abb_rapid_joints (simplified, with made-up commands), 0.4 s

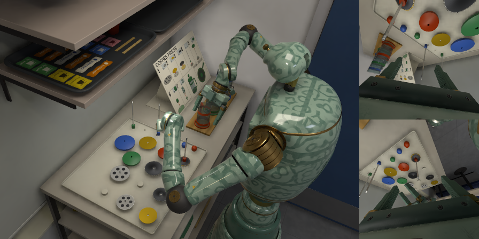R joints 108 34 -100 134 98 -65 51, 340 -9 257, 17 47 -87, -95 32 -1, 110. L joints 49 40 -48 119 85 -82 26, 467 80 193, 35 -57 -74, 86 52 0, 84. Torso joints 392. Base. Camera 5 1010 1165, 30 -68 -66, -89 -46 6
T_ROB_R: MoveAbsJ [108.0,33.9,-99.7,133.9,97.6,-64.9,51.3], v10, fine, tool0;
T_ROB_R: g_MoveTo 110.0;
T_ROB_L: MoveAbsJ [48.7,40.0,-48.4,119.0,84.8,-82.4,25.7], v10, fine, tool0;
T_ROB_L: g_MoveTo 84.2;
Set_torso [392.0];
Set_base [0.0,0.0,0.0];

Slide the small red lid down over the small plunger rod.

T_ROB_R: MoveAbsJ [107.9,33.9,-99.8,133.8,97.5,-64.8,51.2], v10, fine, tool0;
T_ROB_L: MoveAbsJ [38.2,36.6,-49.7,108.7,73.9,-70.5,10.9], v300, fine, tool0;
